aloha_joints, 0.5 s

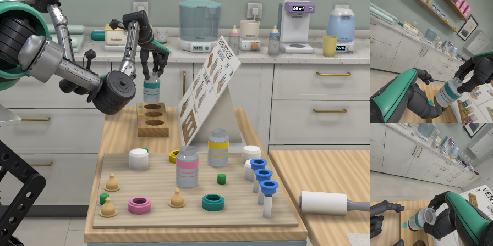R joints 57 20 -43 96 35 -88 26, 563 -41 144, 1 0 -100, 94 34 1, 34, tips 15 22 124, 23 71 125, 6 71 125, -10 43 56, -22 42 51. L joints 108 4 -137 113 -156 92 38, 504 -4 89, 80 -48 -36, -51 -86 -1, 66, tips 15 -6 124, 24 -87 126, 6 -87 125, -10 -40 66, -22 -39 60. Torso joints 316. Base. Camera -542 -1703 642, 57 76 -32, 80 -59 2
[1.883, 0.064, -2.397, 1.973, -2.720, 1.607, 0.671, 0.69, 0.015, -0.006, 0.124, 0.024, -0.087, 0.126, 0.006, -0.087, 0.125, -0.010, -0.040, 0.066, -0.022, -0.039, 0.060, 0.986, 0.346, -0.742, 1.675, 0.610, -1.527, 0.458, 0.36, 0.015, 0.022, 0.124, 0.023, 0.071, 0.125, 0.006, 0.071, 0.125, -0.010, 0.043, 0.056, -0.022, 0.042, 0.051, 0.316, 0.000, 0.000, 0.000]

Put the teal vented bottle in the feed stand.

[1.883, 0.064, -2.397, 1.973, -2.720, 1.607, 0.671, 0.69, 0.015, -0.006, 0.124, 0.024, -0.087, 0.126, 0.006, -0.088, 0.125, -0.010, -0.040, 0.066, -0.021, -0.039, 0.059, 0.972, 0.354, -0.763, 1.683, 0.578, -1.513, 0.458, 0.20, 0.016, 0.041, 0.119, 0.022, 0.061, 0.123, 0.006, 0.061, 0.122, -0.010, 0.042, 0.056, -0.021, 0.042, 0.051, 0.316, 0.000, 0.000, 0.000]
